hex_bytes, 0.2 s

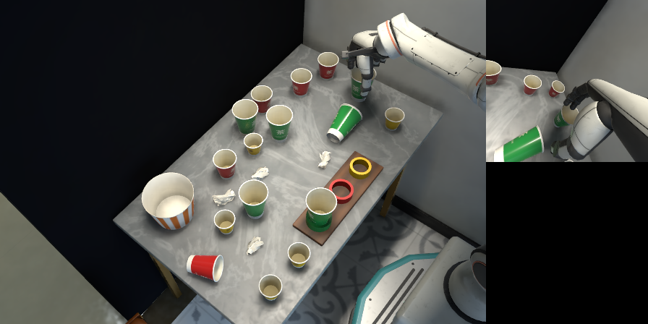R 271 992 967, -1 100 -1, -8 1 100, 94, tips 21 9 177, 34 124 178, 9 124 178, -14 57 93, -30 56 84. Base. Camera 1152, -6 82 57, 100 7 0

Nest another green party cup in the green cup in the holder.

714A098508117F67C04FB800800800800800800800800800800800800800800800800800800
